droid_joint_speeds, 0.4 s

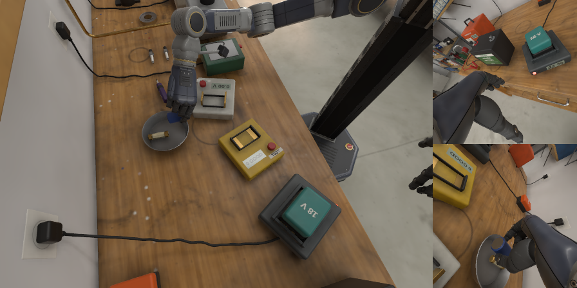R joints 61 74 -47 53 76 -74 -67, 602 -525 102, 27 -23 -94, 77 63 6, 13, tips 16 28 124, 15 68 125, 7 44 65, -10 40 59, -21 40 53. L joints 23 88 -65 102 55 -104 66, 496 56 173, 0 0 -100, -100 0 0, 96, tips 15 12 123, 21 -106 124, 4 -106 125, -13 -107 122, -28 -104 102. Torso joints 535. Camera 873 -252 627, -39 -23 -89, -49 87 -1

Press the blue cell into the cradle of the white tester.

[0.65, -0.35, -0.20, 1.36, -0.38, -0.26, 1.00, 1.00, 0.003, 0.014, -0.005, 0.002, -0.010, -0.006, 0.000, 0.003, -0.002, -0.002, 0.002, -0.001, -0.001, 0.003, -0.005, 0.00, 0.00, 0.00, -0.01, 0.00, 0.00, 0.00, 0.00, 0.000, 0.000, 0.000, 0.000, 0.000, 0.000, 0.000, 0.000, 0.000, 0.000, 0.000, 0.000, 0.000, 0.000, 0.000, -0.001]
